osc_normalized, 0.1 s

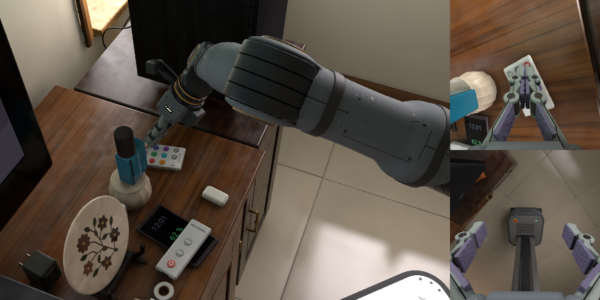R 607 22 291, 0 0 -100, 0 -100 0, 106. L 492 535 41, 18 46 -87, 50 -80 -32, 0. Camera -200 702 860, 57 -27 -77, -40 -92 3

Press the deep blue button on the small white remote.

[0.000, 0.000, 0.000, 0.000, 0.000, 0.000, -1.00, 0.001, -0.001, -0.023, 0.000, 0.000, 0.000, 1.00]
